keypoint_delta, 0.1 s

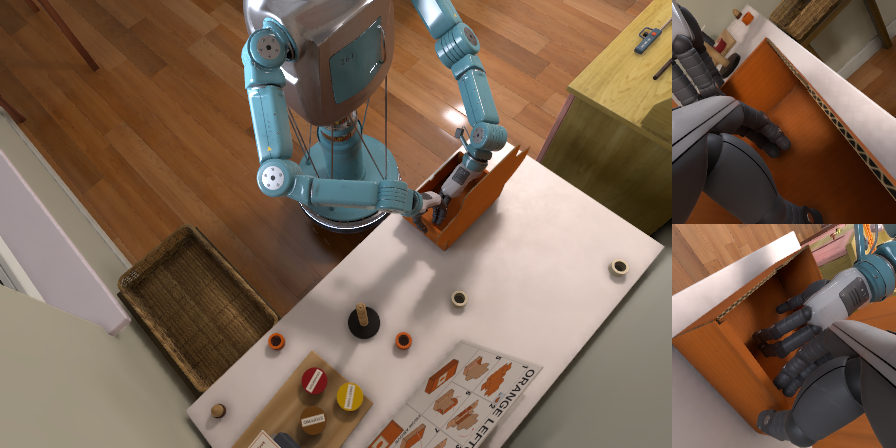R 129 1146 533, 17 93 -31, 74 8 66, 26, tips 15 26 124, 18 66 125, 4 67 125. L 200 1204 631, 2 100 -3, 69 1 73, 66, tips 15 -5 124, 21 -85 125, 4 -87 125. Base. Camera 2021, -10 90 43, 99 11 0

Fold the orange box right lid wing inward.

R504465479476515552459510530t500510500i503493500m500491500 L501512502504500505499501498t500498500i500497500m500500500 B500500500
